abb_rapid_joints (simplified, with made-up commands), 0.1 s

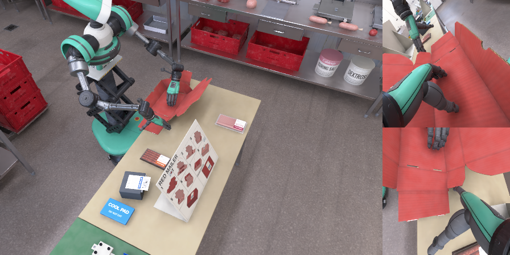R joints 57 40 -41 70 67 -83 -39, 567 -294 836, -19 -25 -95, 56 77 -32, 96, tips 22 -32 114, 21 140 100, 4 154 102, -17 145 97, -39 125 84. L joints 50 16 -42 75 66 -75 -50, 535 4 816, 2 -2 -100, -12 99 -2, 85, tips 16 5 125, 20 -93 126, 3 -98 125, -13 -100 122, -28 -100 105. Torso joints 249. Base. Camera 1222 -1161 2119, -27 59 -77, 90 43 1
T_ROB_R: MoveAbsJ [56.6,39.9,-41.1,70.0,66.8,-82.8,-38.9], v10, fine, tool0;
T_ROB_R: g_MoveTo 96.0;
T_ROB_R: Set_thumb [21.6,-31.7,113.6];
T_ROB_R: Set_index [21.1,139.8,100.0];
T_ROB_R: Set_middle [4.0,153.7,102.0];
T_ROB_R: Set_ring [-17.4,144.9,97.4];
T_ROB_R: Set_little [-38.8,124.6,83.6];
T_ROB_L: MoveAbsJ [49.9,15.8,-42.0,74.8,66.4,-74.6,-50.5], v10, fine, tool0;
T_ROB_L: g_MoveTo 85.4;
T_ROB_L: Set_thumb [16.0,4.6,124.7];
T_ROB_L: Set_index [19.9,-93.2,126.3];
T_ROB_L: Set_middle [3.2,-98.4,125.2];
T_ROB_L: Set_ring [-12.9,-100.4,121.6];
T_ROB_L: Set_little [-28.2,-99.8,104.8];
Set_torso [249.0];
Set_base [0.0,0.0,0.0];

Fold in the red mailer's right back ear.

T_ROB_R: MoveAbsJ [54.1,44.8,-41.5,83.5,67.4,-86.8,-28.5], v600, fine, tool0;
T_ROB_R: Set_thumb [22.1,-32.5,113.8];
T_ROB_R: Set_index [35.1,149.8,86.0];
T_ROB_R: Set_middle [4.2,153.7,102.1];
T_ROB_R: Set_ring [-17.3,144.3,98.3];
T_ROB_R: Set_little [-38.6,125.1,82.6];
T_ROB_L: MoveAbsJ [49.3,15.1,-42.8,72.3,66.1,-73.8,-52.1], v150, fine, tool0;
T_ROB_L: g_MoveTo 71.0;
T_ROB_L: Set_thumb [15.0,-3.4,125.7];
T_ROB_L: Set_index [20.9,-94.2,126.3];
T_ROB_L: Set_middle [4.3,-98.5,125.3];
T_ROB_L: Set_ring [-12.9,-100.2,121.6];
T_ROB_L: Set_little [-28.2,-100.7,104.2];
Set_base [-0.1,0.1,0.0];
